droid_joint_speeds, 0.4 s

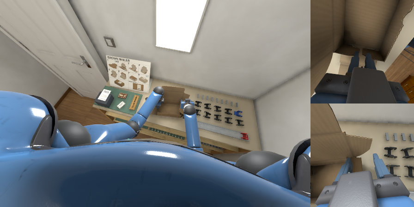R joints -9 -8 103 -12 -51 6, 537 -183 980, 71 -6 -70, 5 -99 14, 60. L joints -22 16 75 0 -91 -65, 493 47 916, -1 0 -100, -100 -6 1, 20. Torso joints 845. Base. Head 9 63. Camera 87 10 1751, 45 7 -89, 15 -99 0

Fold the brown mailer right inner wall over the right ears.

[-0.24, 0.05, -0.34, -0.28, 0.21, 0.42, 0.36, 0.00, 0.00, 0.00, 0.00, 0.00, 0.00, 0.78, 0.000, 0.000, 0.000, 0.000, 0.00, 0.00]
